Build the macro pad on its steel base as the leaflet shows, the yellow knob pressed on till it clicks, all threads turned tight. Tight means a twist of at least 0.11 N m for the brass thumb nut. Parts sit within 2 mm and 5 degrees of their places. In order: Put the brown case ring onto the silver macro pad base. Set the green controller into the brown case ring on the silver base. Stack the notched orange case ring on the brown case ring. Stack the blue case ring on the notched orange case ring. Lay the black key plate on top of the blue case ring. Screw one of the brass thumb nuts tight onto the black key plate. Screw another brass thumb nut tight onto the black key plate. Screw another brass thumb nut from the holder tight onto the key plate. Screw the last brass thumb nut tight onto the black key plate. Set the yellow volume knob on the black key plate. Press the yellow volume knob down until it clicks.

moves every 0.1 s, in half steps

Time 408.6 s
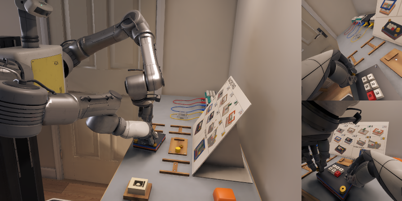C517 R500610466526580554597476490005t517540634i526561635m507561635r489544571e435543366 L498607496500600500477500403007t516463634i526441636m507438635r489454560e483503535

Rt496477503 Lt499489497
Rt496476503m500517507 Lt499489497
Lt499489497
Rt496476503 L502502504t499489497
Rm500518507 L502506504t499489497
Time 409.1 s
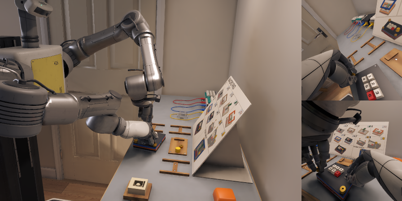C517 R499610466526580554597476490005t517540634i526561635m507561635r489544571e435543366 L498607496500600500477500403007t516463634i526441636m507438635r489454560e483503535

L503508501t499489496
L503508501t499489496
L501508502t499489496
Rm500519507 L501510502t499489497
Rt496476503 Lt499489497
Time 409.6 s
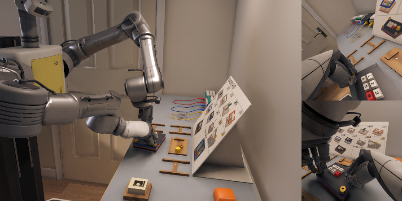C517 R499610466526580554596476490005t517540634i526561635m507561635r489544571e435543366 L498609496500600500477500403007t516463634i526441635m507438635r489454560e484505534

Lt499489497
Lt499488496
Lt499488496
Rm500520507 Lt499488496
L501502502498514501500t500481493i498509497m499509496
L501502502498536501500t500478492i497510496m499510495
L501502502500564500500t500478492e488472503
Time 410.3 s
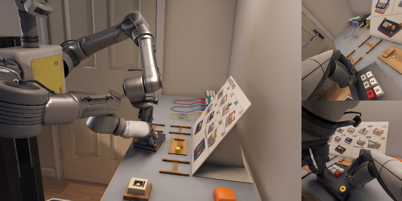C517 R499610466526580554597476490005t517540634i526561635m507562635r489544571e435543366 L498609496500600499466499406006t517462634i526441635m507439635r489454560e483503535

L501502502500588500500t500478492
L498502501500604500500t500478492
Rt496476504 L499502503500608500500t500478491
Rm500520508 L499502503500610500500t500478492e488462546
L500502504500608500500t500478492i498511496
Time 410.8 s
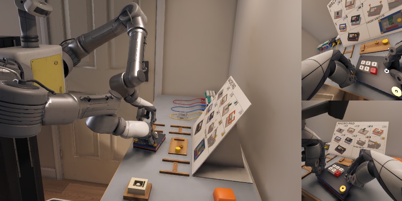C517 R499610466526580554597476490005t517541634i526561635m507562635r489544571e435543366 L498610496499600500406499465006t517462634i525441635m507439635r489454560e480494542

L500502504500608500500t500479492
Rt496475503m501520507 L500502504500606500500t499479492
L500502504500592500500t499479492e497488568
Rt496474503 L500502504500572500500t499481493i498510496m500509496r500499500
L502502504500528500500t499491497i499505498m500504498
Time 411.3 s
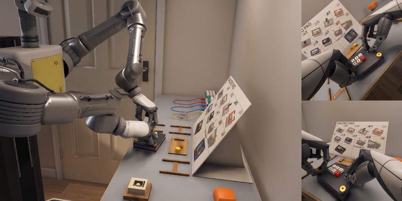C517 R499610466525580554597476490005t517541634i526561635m507562636r489544571e434543366 L498609496500600501411500546006t517461634i526441636m507438635r489454560e479489558

Rt496474502 L502502504498480501500t500501500i499500500m500501500r500501500
L503504501498432501500i499499500m499500500r500501500e505512453
L502504499500402500500t500501500
L502502499503384501500t500501500i500500499m500500499
L504502500501380502500t500502500i500499500m500498500e504526419
